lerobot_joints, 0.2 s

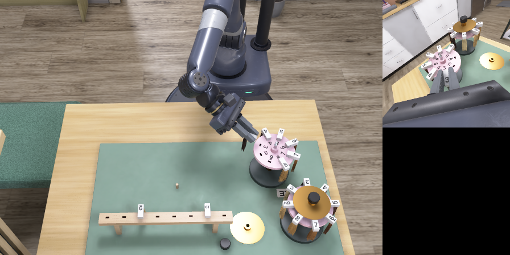R joints 17 31 74 58 73 83, 604 21 170, 39 73 -56, 88 -47 -1, 14. Torso joints 268. Base. Camera 1304 -160 1144, -60 1 -80, 1 100 0
{"j1.pos": 17.4, "j2.pos": 30.9, "j3.pos": 74.0, "j4.pos": 58.4, "j5.pos": 73.1, "j6.pos": 83.5, "grip.pos": 12, "t1.pos": 268.1, "forward.pos": 0.0, "left.pos": 0.0, "turn_left.pos": 0.0}

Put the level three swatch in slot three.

{"j1.pos": 15.5, "j2.pos": 32.4, "j3.pos": 73.3, "j4.pos": 58.9, "j5.pos": 73.9, "j6.pos": 82.4, "grip.pos": 8, "t1.pos": 268.1, "forward.pos": -0.1, "left.pos": 0.1, "turn_left.pos": 0.0}
